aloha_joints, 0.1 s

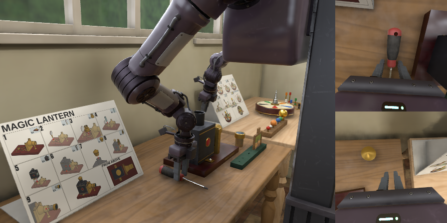R joints 58 69 -91 76 -40 -17 -87, 509 -523 934, 31 -21 -93, -3 -98 21, 14. L joints 41 11 -93 78 -60 -46 -35, 318 -21 823, 6 0 -100, -1 -100 -1, 38. Torso joints 921. Base. Camera -179 750 1292, 57 -78 -25, -81 -59 2
[0.724, 0.194, -1.629, 1.355, -1.048, -0.801, -0.615, 0.34, 1.020, 1.203, -1.588, 1.321, -0.699, -0.297, -1.523, 0.13, 0.921, 0.000, 0.000, 0.000]

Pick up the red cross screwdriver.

[0.720, 0.192, -1.642, 1.337, -1.016, -0.794, -0.637, 0.34, 1.020, 1.202, -1.588, 1.321, -0.699, -0.297, -1.523, 0.13, 0.921, 0.000, 0.000, 0.000]
